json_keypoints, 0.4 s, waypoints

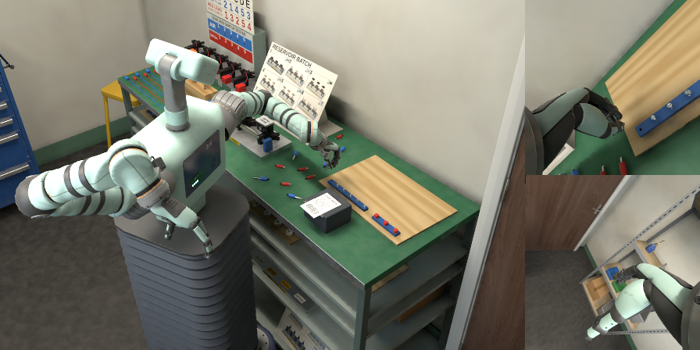R 356 -433 504, 0 0 -100, 100 0 0, 81, tips 13 -10 103, 18 89 104, 3 90 105. L 298 463 85, 0 0 -100, -38 -92 0, 3, tips 13 -32 105, 20 -48 105, 6 -47 105. Base. Camera 901 -1059 1284, -40 69 -60, 88 48 -4
{"right": {"points": [355.5, -433.1, 623.9, 305.3, -432.8, 503.9, 405.9, -432.6, 504.0], "thumb": [12.6, -10.4, 103.3], "index": [17.8, 89.0, 104.3], "middle": [3.4, 89.6, 105.3]}, "left": {"points": [297.0, 462.6, 205.4, 293.1, 452.0, 85.4, 302.0, 473.3, 85.4], "thumb": [12.9, -32.1, 104.6], "index": [20.2, -48.0, 105.0], "middle": [5.6, -47.4, 105.0]}, "base": [0.0, 0.0, 0.000]}

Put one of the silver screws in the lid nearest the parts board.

{"right": {"points": [354.5, -432.8, 624.2, 304.4, -432.6, 504.1, 405.0, -432.4, 504.3]}, "left": {"points": [215.4, 541.4, 321.5, 211.2, 532.9, 201.5, 219.1, 552.0, 201.6], "thumb": [13.0, -33.5, 104.1], "index": [20.0, -47.1, 104.7], "middle": [5.6, -46.7, 104.7]}, "base": [0.1, 0.0, 0.000]}
